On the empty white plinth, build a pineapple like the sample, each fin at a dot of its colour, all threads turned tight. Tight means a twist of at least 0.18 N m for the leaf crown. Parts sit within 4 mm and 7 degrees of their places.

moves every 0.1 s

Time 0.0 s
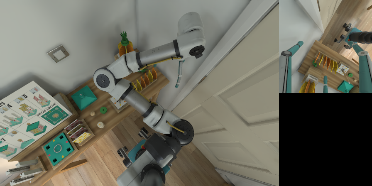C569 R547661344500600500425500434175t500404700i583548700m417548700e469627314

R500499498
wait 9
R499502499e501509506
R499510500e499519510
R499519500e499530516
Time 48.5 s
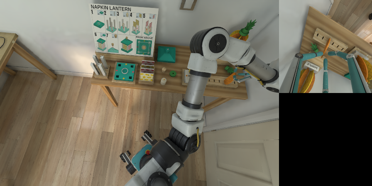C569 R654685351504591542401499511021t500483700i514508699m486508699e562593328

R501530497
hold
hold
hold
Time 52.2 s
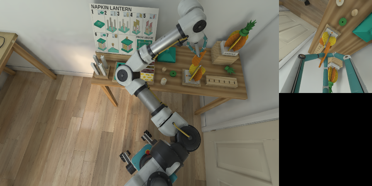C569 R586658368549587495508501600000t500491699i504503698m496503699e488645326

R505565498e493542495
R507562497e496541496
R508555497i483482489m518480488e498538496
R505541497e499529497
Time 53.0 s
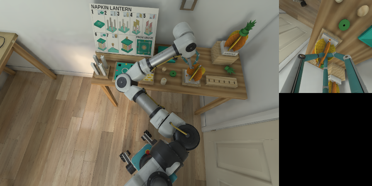C569 R588685367548588495510500599000t500491699i505503698m496503699e485662323

Rm517480489
hold
R504499498500501504500
R507500498500502507500i485482491m516480489
R508502498
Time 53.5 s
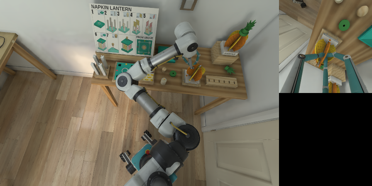C569 R589686367545589494511501599000t500491699i505503698m496503699e487660325

R505505498500501504500
R501508498
R500510498
R500511499
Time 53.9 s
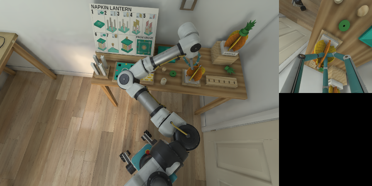C569 R590688367542591494512502599000t500491699i505503698m496503699e488660326

R500510499i486482491
hold
hold
hold
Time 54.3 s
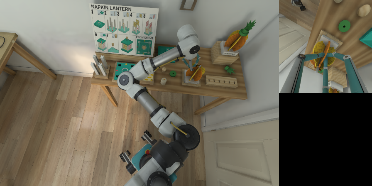C569 R590691367542591494512501599000t500491699i505503698m496503699e488662326

Ri487482491m515480489
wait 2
Rt500512496i494491496m508490495
R500499498501501500500t500501500i500500501m500500501
R500499498500500500500t500499500i501501500m499501500
R500499499500499500500t500499500i501501500m499501500
Rt500498499i502500499m498500499
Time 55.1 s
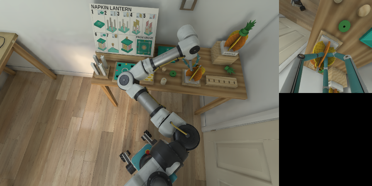C569 R590691367542591494512501599005t500488700i506504699m495504699e488662326

R500499499500500500500t500498500i502501500m498501500
R500497499t500494500i508504500m491504500
R500493499i507504501
R500481499t500497500
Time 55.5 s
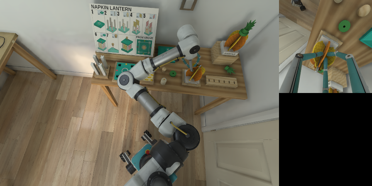C569 R590691367542591494512502599018t500483700i513507699m488507699e488662326

R500470498
R500461498t500501500
R500459498
R500469498
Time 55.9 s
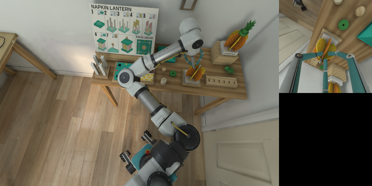C569 R590682367542591494512501599021t500483700i514508699m486508699e489655327

hold
hold
hold
hold
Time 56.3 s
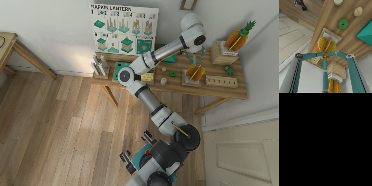C569 R590677367542591494512501599020t500483700i514508699m485508699e489653328

R494491499501489505500t500497500i503502501m497502501
R487485501501477512500t500492500i508505501m492504501e497463495
R479486503499463519500t500487500i512507500m488507500
R474494505496453524500t500484500i515508500m486508500
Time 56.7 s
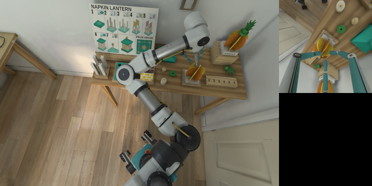C569 R587674368535594500497502600032t500477700i519511700m481511700e489643326

R469512508493449525500t500483500i516509500m485509500
R467530510491451523500t500483500i516509500m485509500e512458499
R470547509492461517500t500485500i514508500m486508500e506475498
R473558507494474512500e500495499
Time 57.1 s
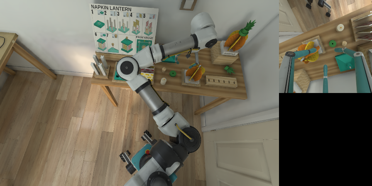C569 R576680371508600503445502584075t500456700i538522700m462522700e491629326

R478566505497486506500e495518501
R482568503
R487563502
R490553500
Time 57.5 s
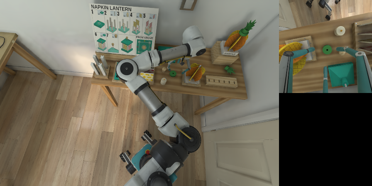C569 R567704373500600499431501573089t500449700i544525700m456525700e488636325

R494535500
R497518499
hold
hold
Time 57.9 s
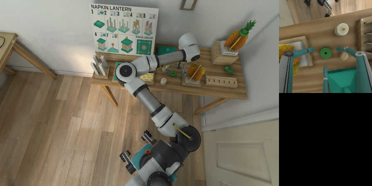C569 R566713373500600500432500573089t500449700i544526700m456525700e487641325

hold
hold
R499508499t500505500i495497500m505497500
R499516499t500511500i490495500m510495500
R499521499t500512500i490494500m510494500
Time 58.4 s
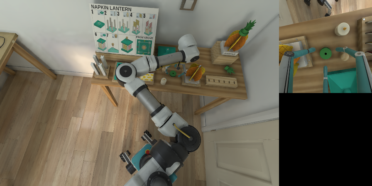C569 R566715374500600500432500573084t500452700i542524700m458524700e487643325

R499518498t500512500i489494500m511494500
R500511498t500512500i489494500m511494500
R500505498t500513500i489494500m511494500
R500501499t500504499i495497499m505497499
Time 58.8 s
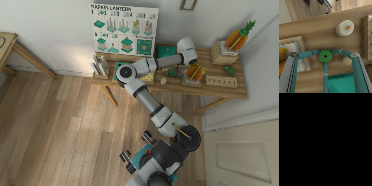C569 R566721373500600500432500573048t500471700i526516700m474515700e486646325

R500499499500499500500t500510497i487492496m513492496
Rt500517495i478487493m522487493
R500496499t500522494i474485491m526485491
R500482499i474485491
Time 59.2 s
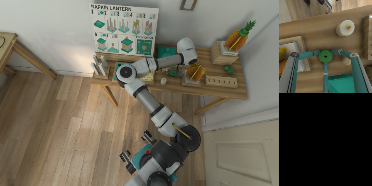C569 R566721373500600499431500572043t500473699i524514699m476514699e486646325

R501464498
R507444497
R513431495e514460504
R521423494
